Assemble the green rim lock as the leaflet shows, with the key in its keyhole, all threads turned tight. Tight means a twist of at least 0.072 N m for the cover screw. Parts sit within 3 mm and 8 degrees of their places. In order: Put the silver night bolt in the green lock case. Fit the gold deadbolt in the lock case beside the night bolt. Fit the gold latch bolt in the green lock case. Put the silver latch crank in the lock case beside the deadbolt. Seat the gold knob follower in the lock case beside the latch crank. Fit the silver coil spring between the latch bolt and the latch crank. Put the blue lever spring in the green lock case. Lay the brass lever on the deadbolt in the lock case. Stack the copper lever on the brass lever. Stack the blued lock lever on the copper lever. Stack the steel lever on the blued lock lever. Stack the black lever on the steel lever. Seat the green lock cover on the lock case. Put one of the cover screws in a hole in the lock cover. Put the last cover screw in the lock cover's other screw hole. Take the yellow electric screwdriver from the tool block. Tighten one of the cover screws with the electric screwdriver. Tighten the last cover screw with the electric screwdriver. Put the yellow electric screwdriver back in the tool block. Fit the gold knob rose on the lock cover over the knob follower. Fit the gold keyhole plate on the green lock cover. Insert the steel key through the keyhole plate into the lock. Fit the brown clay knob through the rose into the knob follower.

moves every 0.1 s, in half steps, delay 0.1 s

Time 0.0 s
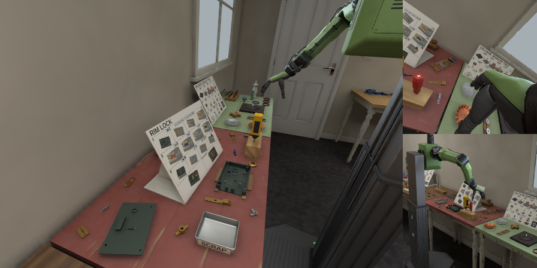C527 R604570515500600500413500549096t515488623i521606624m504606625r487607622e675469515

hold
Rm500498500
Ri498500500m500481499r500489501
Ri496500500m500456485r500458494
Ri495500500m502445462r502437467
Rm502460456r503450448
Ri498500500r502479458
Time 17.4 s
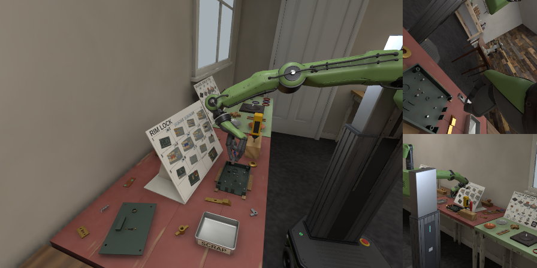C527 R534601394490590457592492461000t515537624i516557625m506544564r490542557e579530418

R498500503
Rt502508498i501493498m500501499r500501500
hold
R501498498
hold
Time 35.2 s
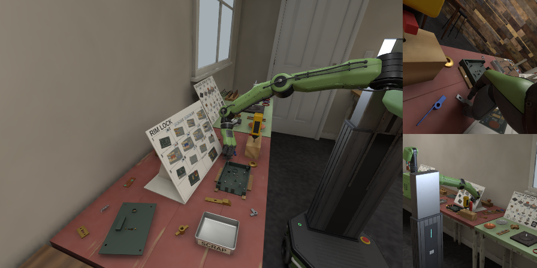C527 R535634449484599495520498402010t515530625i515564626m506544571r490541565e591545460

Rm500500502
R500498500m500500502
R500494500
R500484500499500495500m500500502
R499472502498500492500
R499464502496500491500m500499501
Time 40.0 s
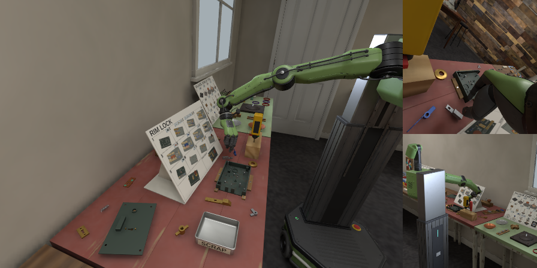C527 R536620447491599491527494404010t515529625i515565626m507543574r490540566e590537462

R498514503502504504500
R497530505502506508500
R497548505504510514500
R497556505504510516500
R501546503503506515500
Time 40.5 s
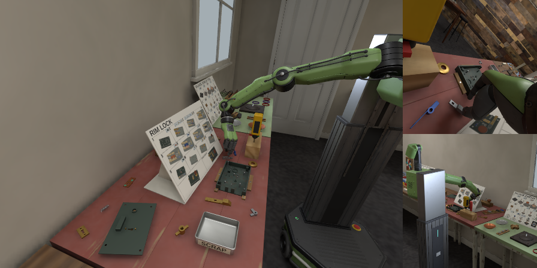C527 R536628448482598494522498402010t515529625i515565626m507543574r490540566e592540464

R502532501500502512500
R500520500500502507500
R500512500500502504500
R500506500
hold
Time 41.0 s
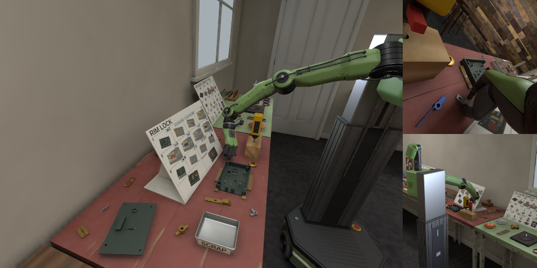C527 R536634449476597495520499402010t515529625i515565626m507543574r490540566e594542466

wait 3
Rt500506500i501493500
hold
Rt500506500i501493500
Rt500505500i501493500
Rt500505500i501493500
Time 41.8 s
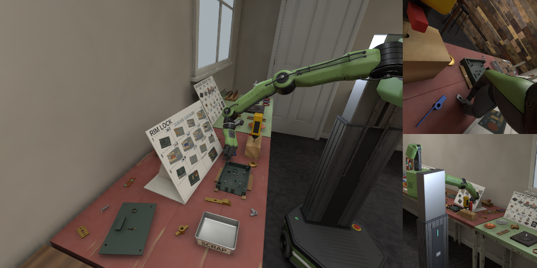C527 R536634449476597495520499402001t515535625i516558627m506543574r490540566e594542466

Rt500502499i500495498
Rt500508497i501490496m500500499r500500499
Rt501516494i502486494m500500497r500500497
Rt502519493i502488494
Rt502514496i501494497m500500497r500500497
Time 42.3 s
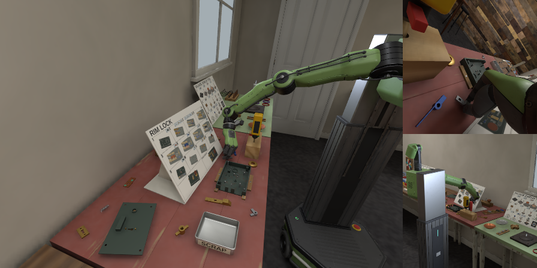C527 R535634449476597495520499402000t515533625i516553626m507543572r490540564e594542466

R500498500t502511497i501495497m500500497r500500497
R500494500t502508498i502492497m500500497
R500486500499500497500m500500497r500500497
R500480500499500495500m500500497
R500476500498498492500
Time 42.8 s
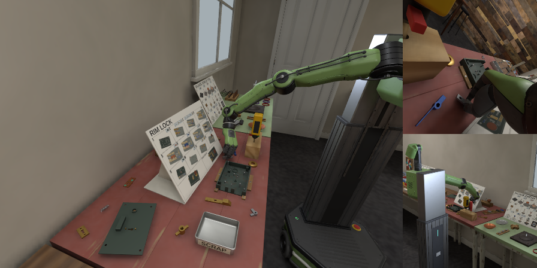C527 R535632449477597494520499402000t515536624i517556626m507544568r490540559e594541465

R499474502497498489500m500500497r500501498
R499478502498500492500
R500486500
Rm500501499r500502499
hold
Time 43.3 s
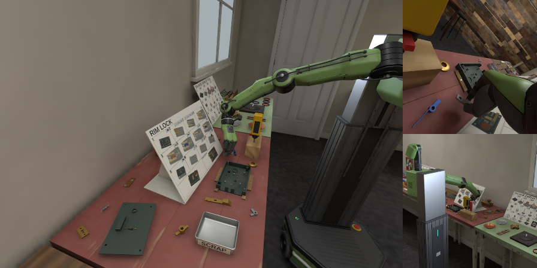C527 R535627449483598492520496402000t515536624i517556626m507544564r490541557e593540464

hold
R499498497500498500500
R500494496
R499490495500496500500
R498486492499494502500
R496478486499488502500
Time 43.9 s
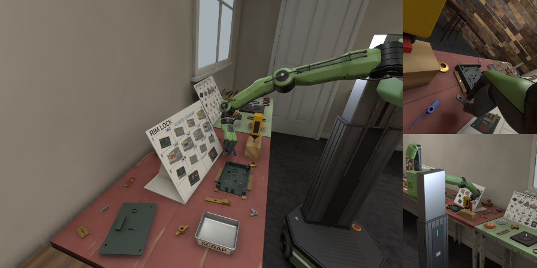C527 R535626448484598492523496403000t515536624i517556626m507545564r490543556e592539464

R494468478497482501500
R491448467497474501500
R487432458499466502500
R487424451499462502500
R489422450499462502500
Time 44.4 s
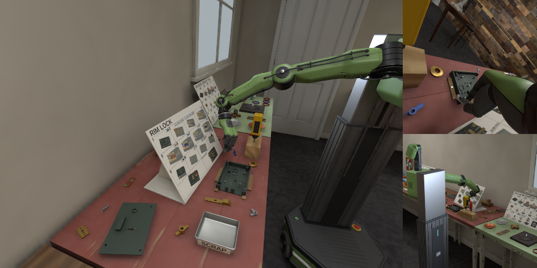C527 R533614440485598487543495410000t515536624i517556626m507545564r490543556e587533457

R491420451496462502500
R493418452498460503500
R494418450498460503500t503510497i501489496
R497416450498462503500t503511496i501487495
R498418451496464502500t502508498i500491497m500500499
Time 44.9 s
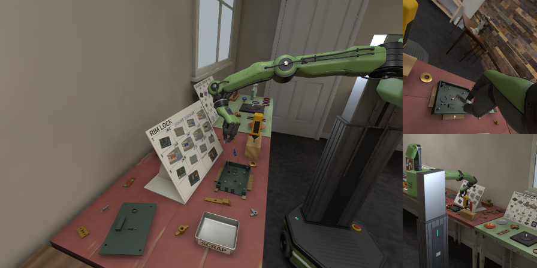C527 R530594427488597480571495430000t516536624i517556626m507545564r490543556e582524445

R501422454498466503500i501491497
R500438463498472503500t501511497i502489496
R502454473499478502500t501509497i502491497
R503476486t501508497i501491497
hold
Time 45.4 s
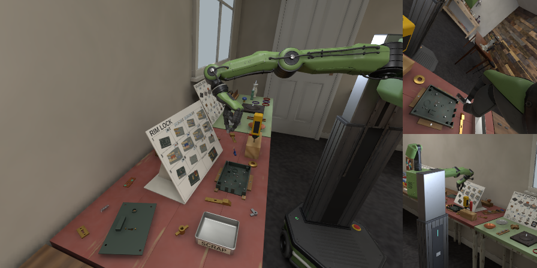C527 R530577417491597476587496451000t516536624i516556626m507545563r490543556e581518437

Rm500500501
hold
B501500501
R500498500 B507500510
B516500525
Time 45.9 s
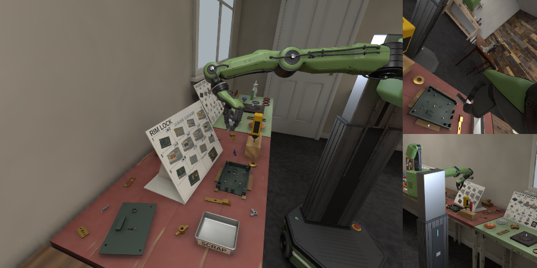C527 R531577416492597476587495451000t516535624i516556626m507545564r490543556e580518435

R501500491t500509498 B523501535
Rt500508498 B521501531
B511500515
R500498512t501509497i502490497
R500496521497500501500
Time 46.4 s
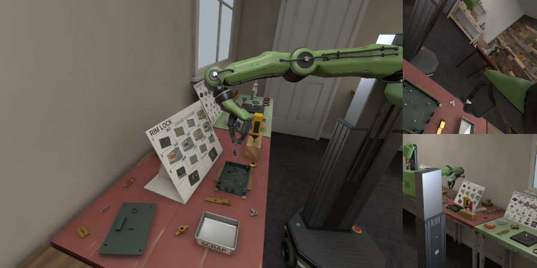C527 R532578391494597476591496459000t516535624i516556626m507545564r490543556e580518417

Rt501508498i502491497
Ri501491497
hold
hold
hold
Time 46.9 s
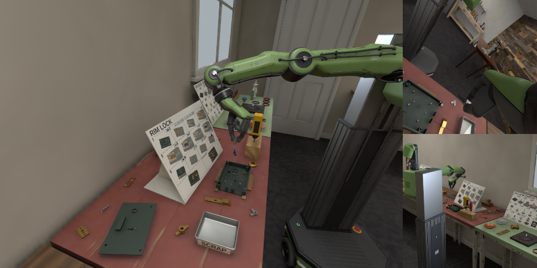C527 R532577393493597475591496458000t516535625i516556626m507545564r490543556e580518417

hold
hold
hold
R500502500
R502510501e500512500
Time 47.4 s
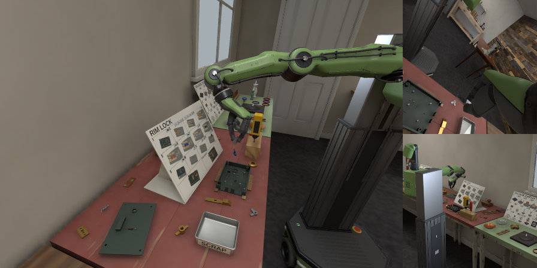C527 R532578393493597475591496458000t516535625i516556626m507545564r490543556e580518417

R502522501e500524500
R500536500e500538500
R498546499e500544500
R500556500e501548503
R500554500e499548502
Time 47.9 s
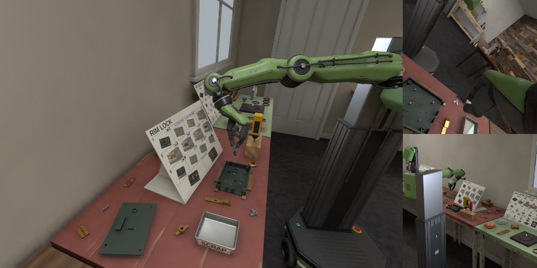C527 R532586393493597475591496458000t516535625i516556626m507545564r490543556e580528418

R500550500e500546500
R500548500e500546500
R500546500e500546500
R500546500e500546500
R500544500e500546500
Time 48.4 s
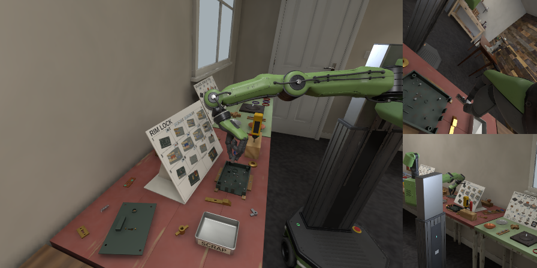C527 R532599393493597475591496458000t516535625i516556626m507545564r490543556e580540418

R500546500e500546500
R500546500e500546500
R500546500e500546500
R500546500e500546500
R500546500e500546500
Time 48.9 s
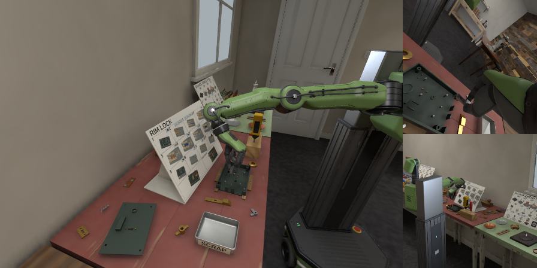C527 R532611393493597475591496458000t516535625i516556626m507545564r490543556e580552418

R500544500e500546500
R500538500e501544498
R500526500e499538497
R500512500e499520497
hold
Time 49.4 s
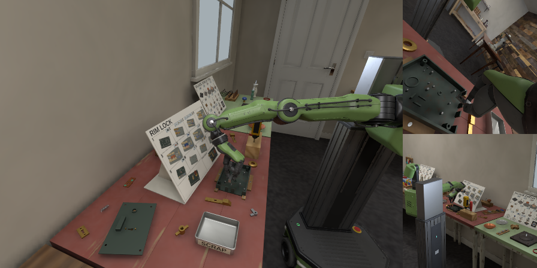C527 R532621394493597475591496459000t516535625i516556626m507545564r490543556e580562417

hold
hold
hold
R500504500501496503500
R502506501502492504500t500509497
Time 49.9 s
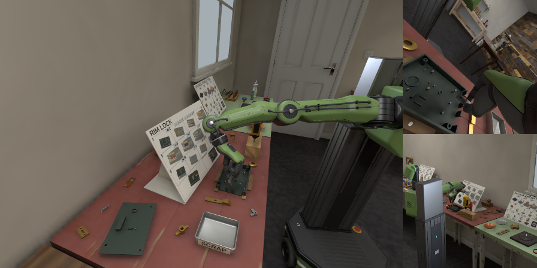C527 R532621394493597475592497460000t516535625i516556626m507545564r490543556e580562417

R503510499503486506500
R503514499503484506500
R501518498501488505500
R500520500500494504500
R500518500
